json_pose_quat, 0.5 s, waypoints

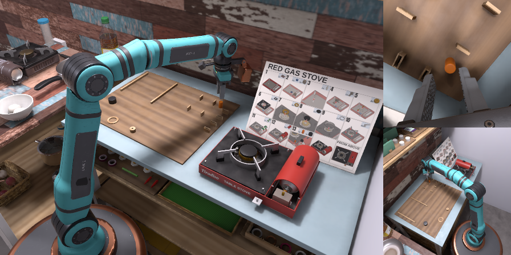R 785 -88 85, -1 0 -100, 57 82 -1, 32. Camera -112 -799 830, 55 54 -64, 70 -71 0
{"arm": {"position": [0.785, -0.088, 0.085], "rotation": [0.003, -0.298, -0.955, 0.002], "gripper": 0.032}}

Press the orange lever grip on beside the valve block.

{"arm": {"position": [0.791, -0.087, 0.066], "rotation": [0.001, -0.299, -0.954, 0.001]}}
